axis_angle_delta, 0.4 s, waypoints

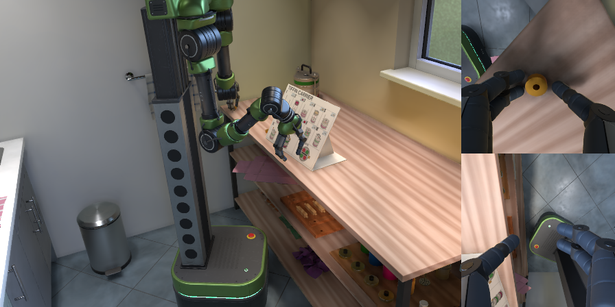R 395 -336 1011, -1 -1 -100, -83 -56 1, 48, tips 0 -33 146, 12 32 146, -12 32 147. L 32 713 798, 0 0 -100, 35 94 0, 35, tips 0 27 145, 12 -25 147, -12 -25 147. Base. Camera 439 -1773 1762, -16 88 -45, 99 14 -9

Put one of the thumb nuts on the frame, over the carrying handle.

right position: 0.0 0.0 0.0; rotation: 1.00 0.08 -0.04 0.1; gripper: 4.9; thumb: 0.0 0.0 0.0; index: 0.0 0.0 0.0; middle: 0.0 0.0 0.0
left position: 0.0 0.0 0.0; gripper: 2.1; thumb: 0.0 -0.7 0.1; index: 0.0 1.0 0.0; middle: 0.0 0.8 0.0
base: 0.0 0.0 0.0
